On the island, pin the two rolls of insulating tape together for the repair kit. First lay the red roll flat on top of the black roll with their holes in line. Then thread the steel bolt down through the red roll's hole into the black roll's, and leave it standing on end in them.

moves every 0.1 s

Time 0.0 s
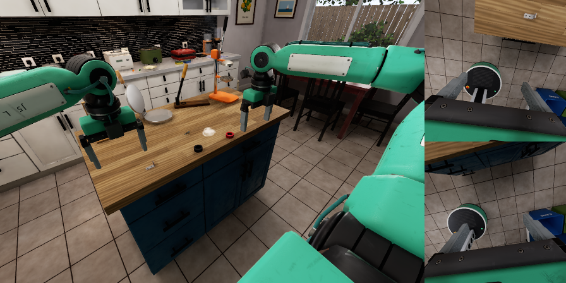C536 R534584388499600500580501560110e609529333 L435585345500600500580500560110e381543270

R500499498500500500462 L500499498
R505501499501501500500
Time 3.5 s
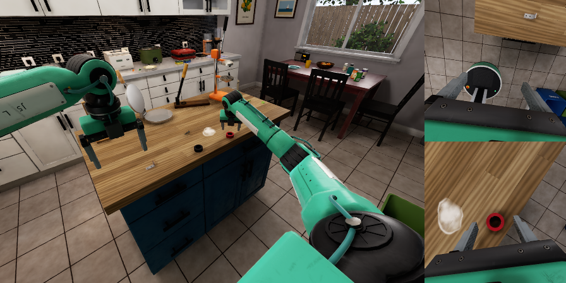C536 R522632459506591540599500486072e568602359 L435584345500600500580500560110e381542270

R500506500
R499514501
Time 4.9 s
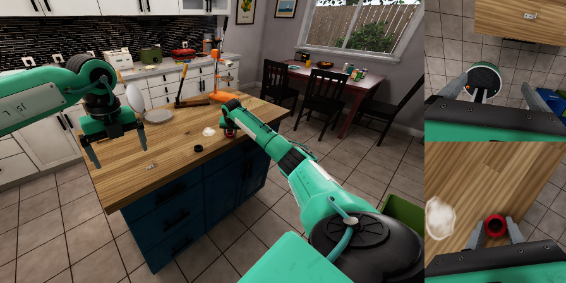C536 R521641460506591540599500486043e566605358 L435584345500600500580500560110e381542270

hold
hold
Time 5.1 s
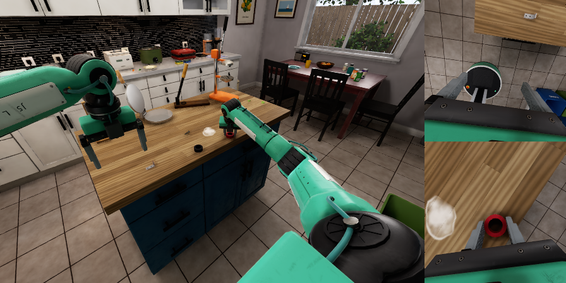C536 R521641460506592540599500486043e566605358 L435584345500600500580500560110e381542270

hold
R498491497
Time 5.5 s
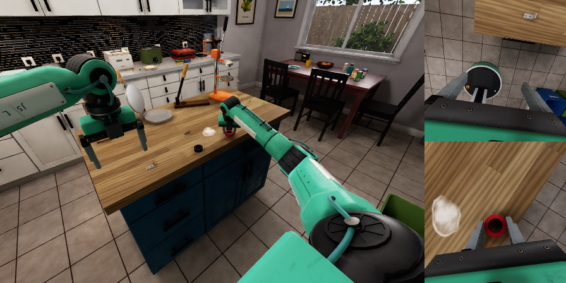C536 R519637458506591540599500486043e566604358 L435585345500600500580500560110e381543270

R470472476500492500500
R459476469500487500500
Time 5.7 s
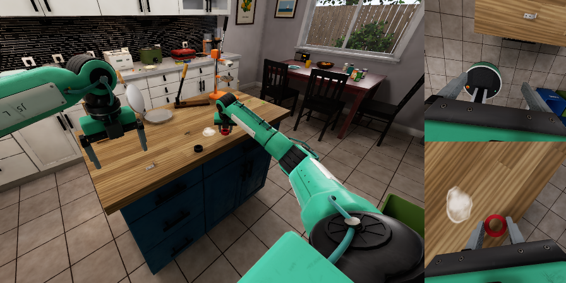C536 R512631453503591541600500494043e567604359 L435585345500600500580500560110e381543270

R454481466500483500500
R451487464499482500500
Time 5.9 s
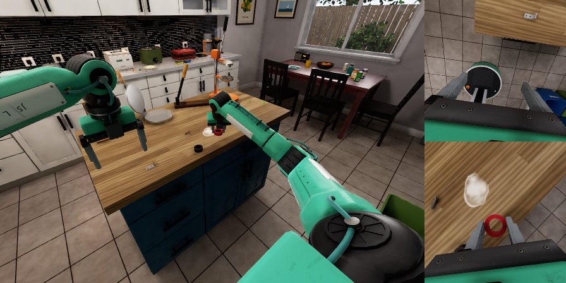C536 R502628446498591541600500507043e566604359 L435585345500600500580500560110e381543270

R451491463499481500500
R452495464500481500500
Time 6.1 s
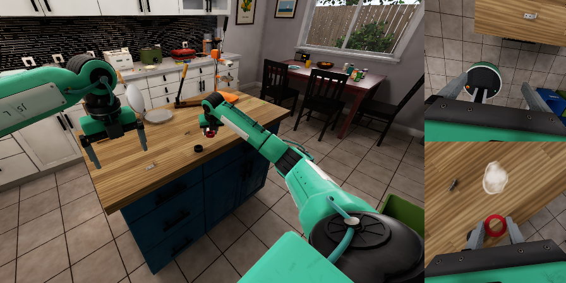C536 R491626439492591540598500520043e564606359 L435585345500600500580500560110e381543270

R456498467500483500500
R467501475499487500500
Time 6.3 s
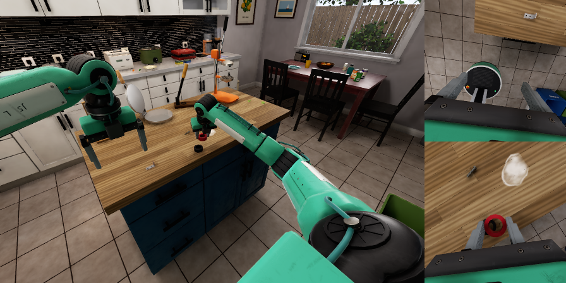C536 R482627432488591539595499532043e561607359 L435585345500600500580500560110e381543270

R480503484500491500500
R491503492
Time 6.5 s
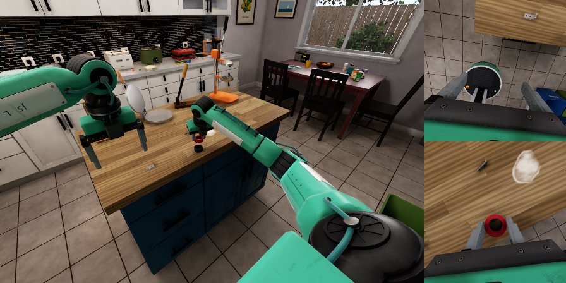C536 R479628430486591538593499537043e560608358 L435585345500600500580500560110e381543270

R497500496500499501500
hold
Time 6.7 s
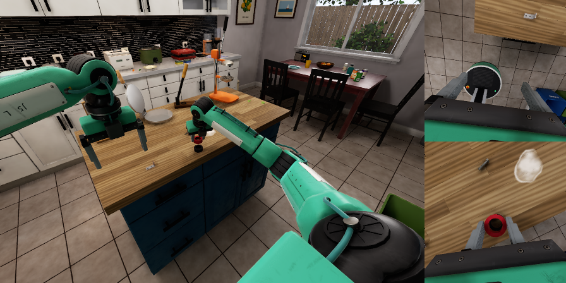C536 R479628430485591538593500537043e559609358 L435585345500600500580500560110e381543270

hold
R500504499
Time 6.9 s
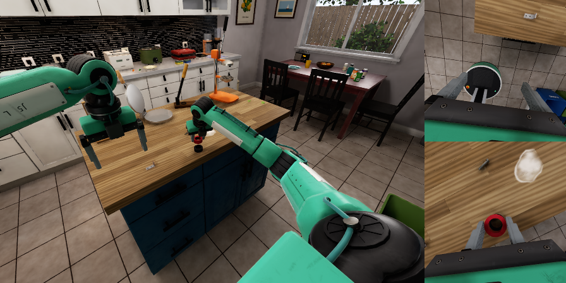C536 R479628430485591538593500537043e560609358 L435585345500600500580500560110e381543270

R500510500e499501500
R500514500
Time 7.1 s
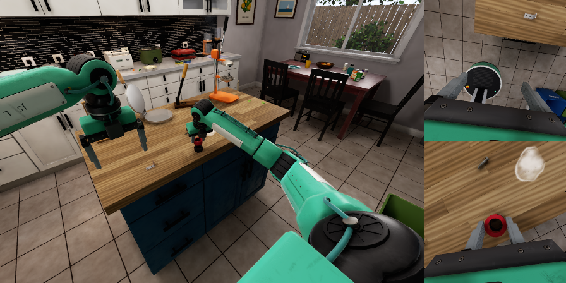C536 R479631430485591538593500537043e560609358 L435585345500600500580500560110e381543270

R500514499
R500513498
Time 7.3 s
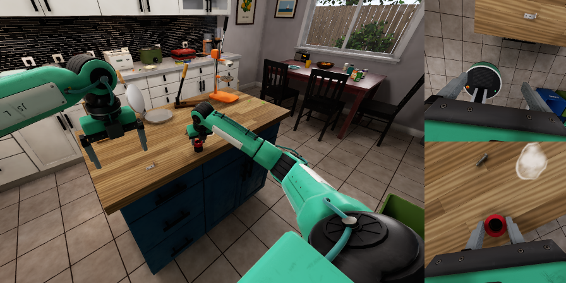C536 R479634430485591538593500537043e560610357 L435585345500600500580500560110e381543270

R500510498500500499500
R500505499
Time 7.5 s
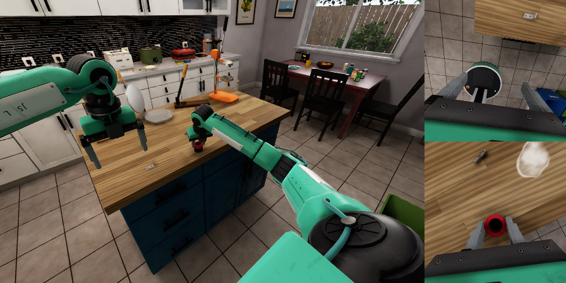C536 R479636430486592538593500537043e560611357 L435584345500600500580500560110e381543270

R500502499500500500521
hold
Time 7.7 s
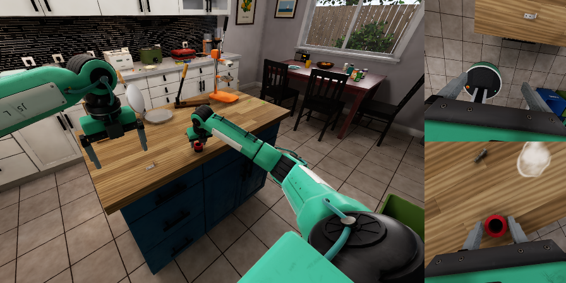C536 R479637430485592537593500537061e560611357 L435585345500600500580500560110e381543270

hold
hold
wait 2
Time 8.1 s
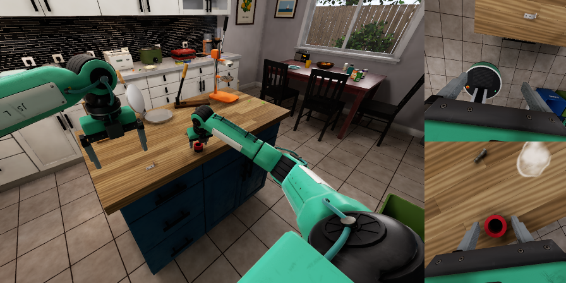C536 R479637430485592537593500537064e560611357 L435585345500600500580500560110e381543270

R499491500
R498483503500499500500
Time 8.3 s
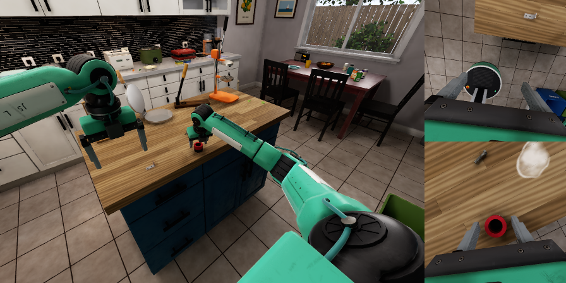C536 R478635431485592537593500537064e560611357 L435585345500600500580500560110e381543270

R492474514502495501500
R486471526504491502500
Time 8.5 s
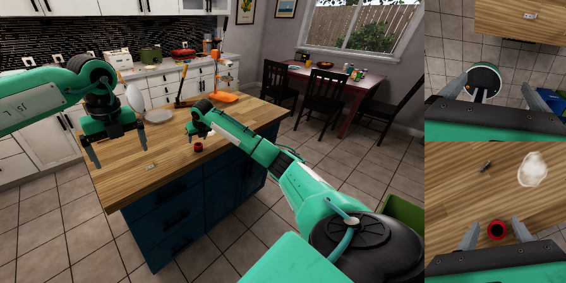C536 R477629435483591538591500541064e558609359 L435584345500600500580500560110e381543270

R480477538506485503500
R476489545507481504494
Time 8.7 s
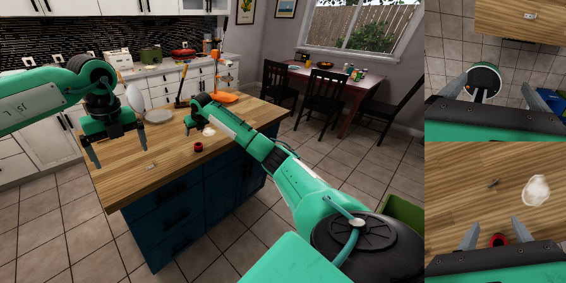C536 R472625444476589539585500552064e553605361 L435584345500600500580500560110e381543271

R475501547508479505500
R475509546508478507500
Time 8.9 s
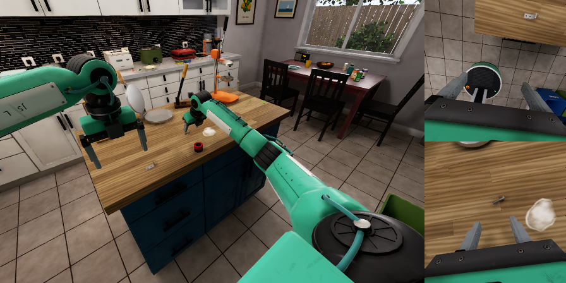C536 R468626451469586540579500562058e547603362 L435585345500600500580500560110e381543270

R477517541508478507500
R480522534507480507500
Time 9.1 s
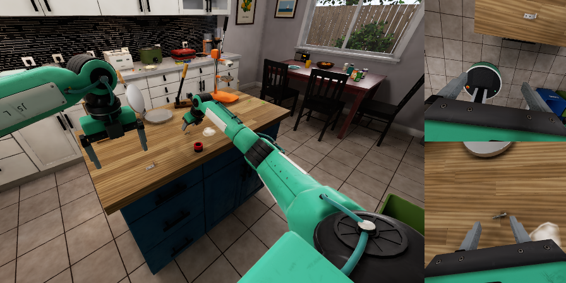C536 R462631463456582537565500576058e539600363 L435585345500600500580500560110e381542270

R487522520505485505500
R493518508504490504500
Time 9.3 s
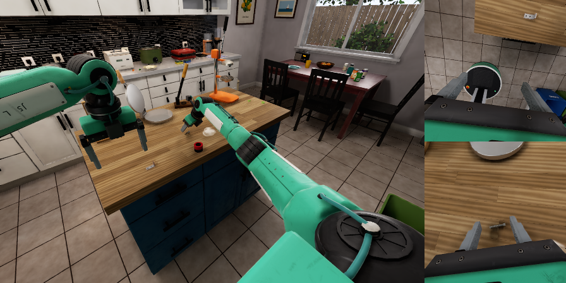C536 R460635467449579535557500582058e531598364 L435585345500600500580500560110e381542270

R498510501
hold
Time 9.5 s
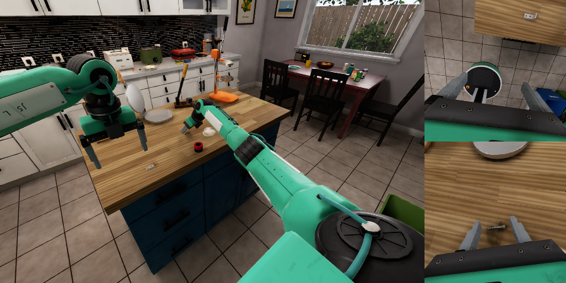C536 R459637467447578535555500584058e530598363 L435584345500600500580500560110e381542270

R501498498500500500500
hold
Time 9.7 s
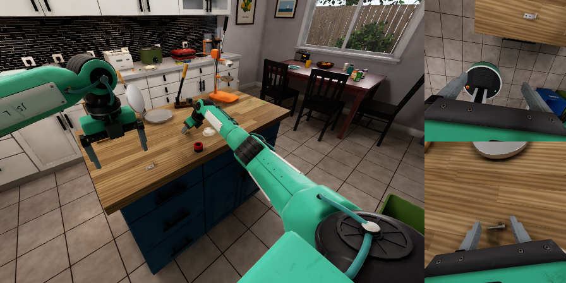C536 R460637467447578534555500584058e530598363 L435584345500600500580500560110e381542270

hold
R500499497
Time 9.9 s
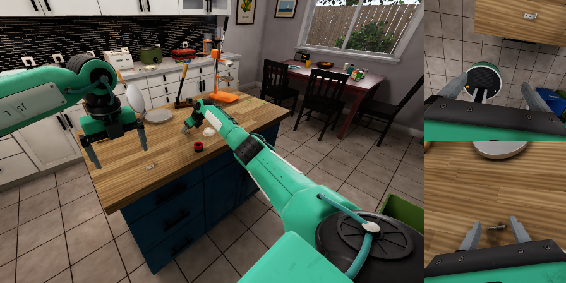C536 R460637467447578534555500584058e529598363 L435584345500600500580500560110e381542270

R500501497
R500503498
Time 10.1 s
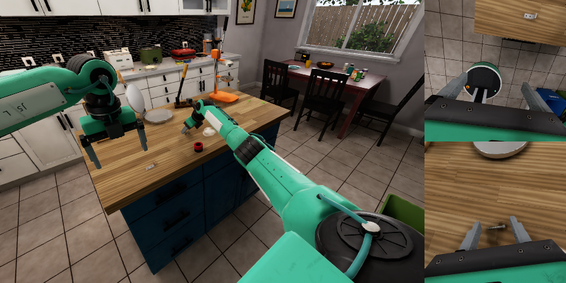C536 R460638467447578534555500584058e529598363 L435584345500600500580500560110e381542270

R500504498
R500503497
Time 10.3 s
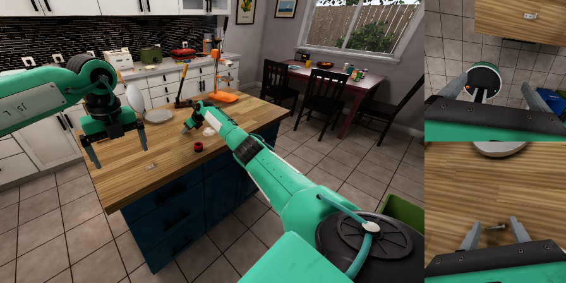C536 R459639467447578534555500584058e529598363 L435585345500600500580500560110e381542270

R500504497
R500504498
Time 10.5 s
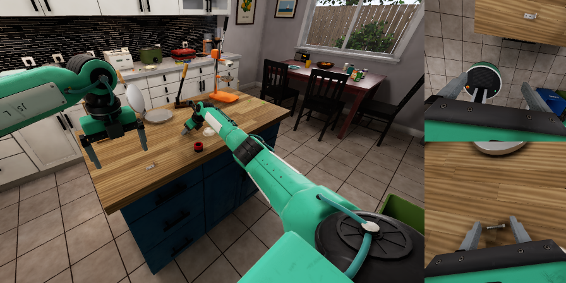C536 R460640467447578534555500584058e529598363 L435585345500600500580500560110e381542270

R499503498
R500503497
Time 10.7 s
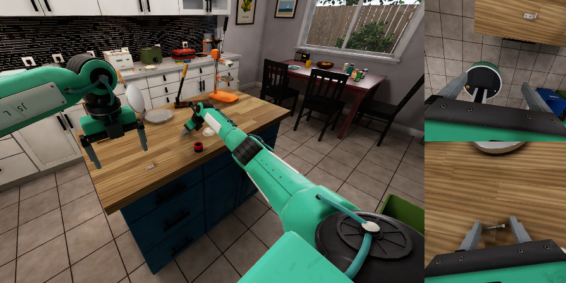C536 R459642467447578534555500584058e528598363 L435585345500600500580500560110e381542270

R500502497
R501503497
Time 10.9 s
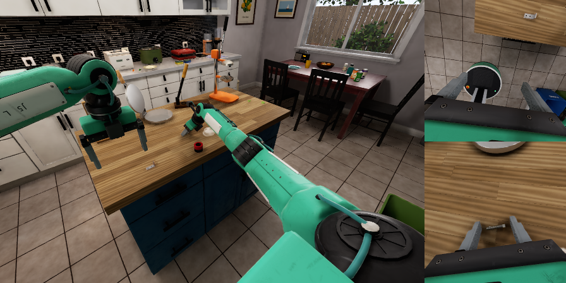C536 R459642467447578534555500584058e528599363 L435584345500600500580500560110e381543270

R500498497
hold
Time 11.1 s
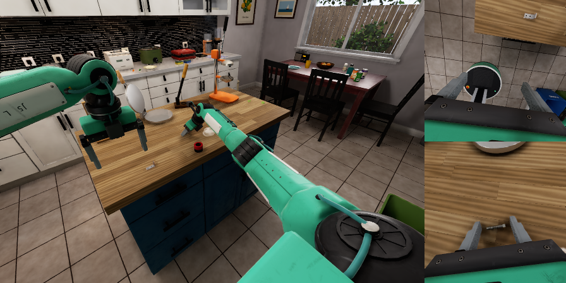C536 R459642467447578534555500584058e528599363 L435584345500600500580500560110e381543271

hold
hold
hold
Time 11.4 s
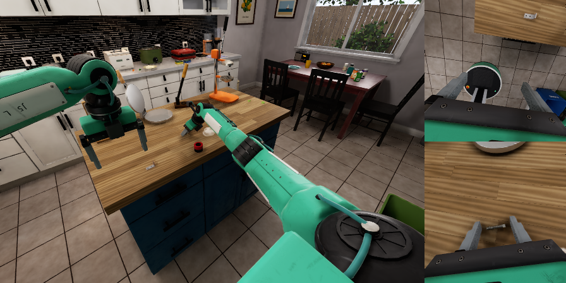C536 R459642467447578534555500584058e528599363 L435584345500600500580500560110e381543270

hold
R501498497501500500472
hold
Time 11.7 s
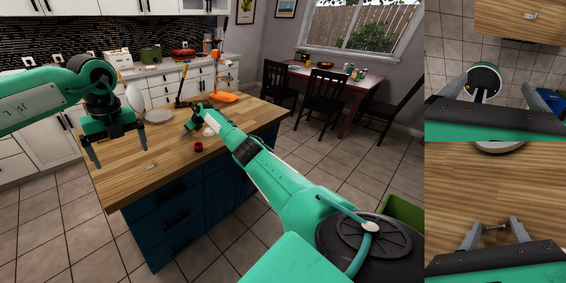C536 R459642467447578535555500584058e528599363 L435584345500600500580500560110e381542270

R501498498
hold
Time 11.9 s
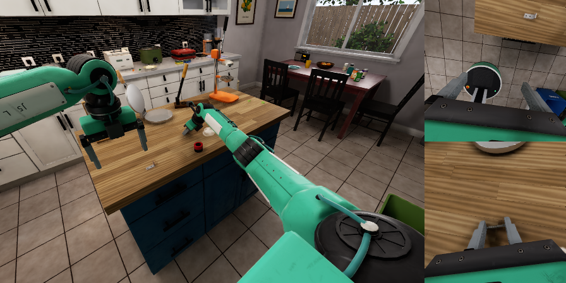C536 R459642467447578535555500584036e529599363 L435584345500600500580500560110e381542270

hold
R500498497500500500493
R500498497500500500504
hold
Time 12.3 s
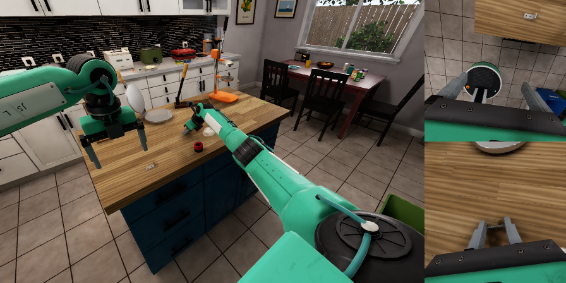C536 R459642467447578535555500584036e529599363 L435584345500600500580500560110e381542270

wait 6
R500498497
hold
R501498497
hold
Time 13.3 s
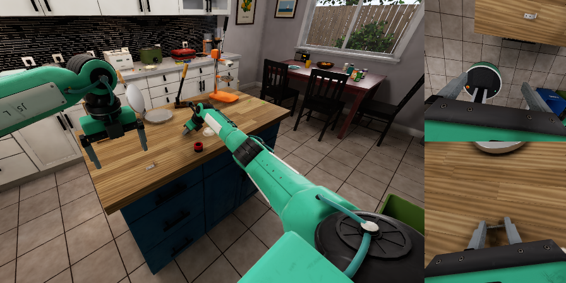C536 R459642467447578535555500584036e529599363 L435584345500600500580500560110e381542270

R501497497
R502491496
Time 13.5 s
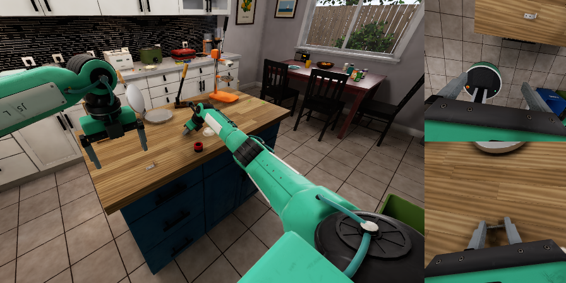C536 R459642467447578535555500584036e529599363 L435584345500600500580500560110e381542270

R505483494500501500500
R518477487500504500500
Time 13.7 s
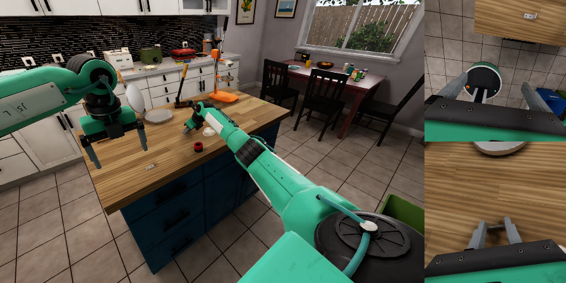C536 R460639466448578535555500583036e532600363 L435585345500600500580500560110e381542270

R531475479500507500500
R541480473500512500500
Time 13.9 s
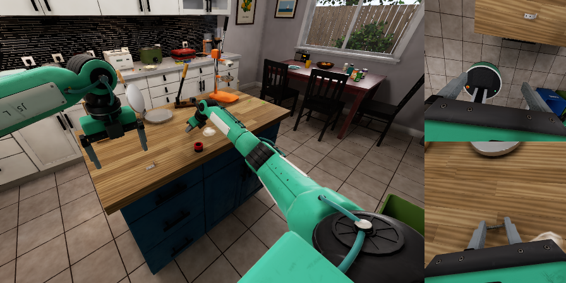C536 R467634462450578538560500580036e543604362 L435585345500600500580500560110e382542270

R545488470500516500500
R547497468500518501500
